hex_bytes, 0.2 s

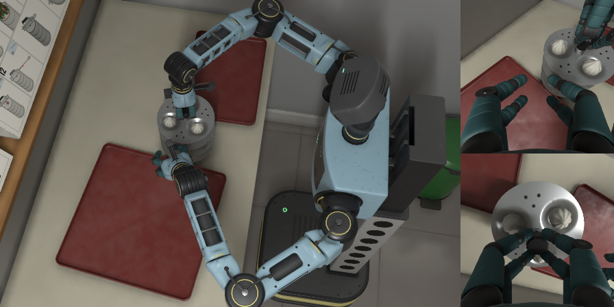R -97 1435 839, 0 100 0, 18 0 -98, 10, tips 19 -13 130, 19 13 130, -19 12 130, -19 -11 130. L -138 1439 690, -33 67 67, 89 0 45, 28, tips 19 22 131, 19 -22 131, -19 -23 131, -19 23 131. Base. Camera 2390, 2 90 44, 100 -3 0

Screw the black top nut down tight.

8008008007FC800CA2FFF80D7BD81980087083280087484280078C833800800800800800800BF3800800800800800800800800800800800800800800800
